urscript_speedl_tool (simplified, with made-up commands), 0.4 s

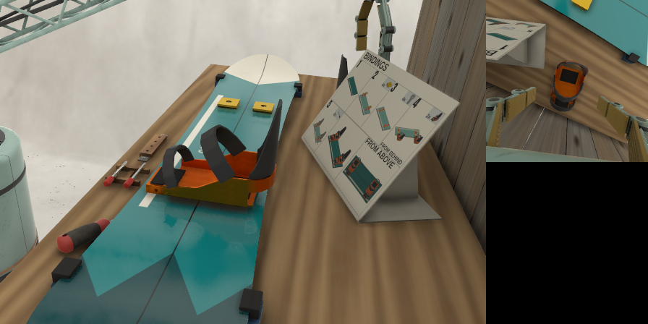R 408 296 1339, 12 99 0, -15 1 99, 156. Base. Camera 483, 3 46 89, 100 -7 0

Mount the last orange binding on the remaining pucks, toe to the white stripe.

speedl(in_tool([0.002, 0.007, 0.125, 0.00, 0.00, -0.01]), a=5)
rq_move(30)
set_base([0.000, 0.000, 0.000])
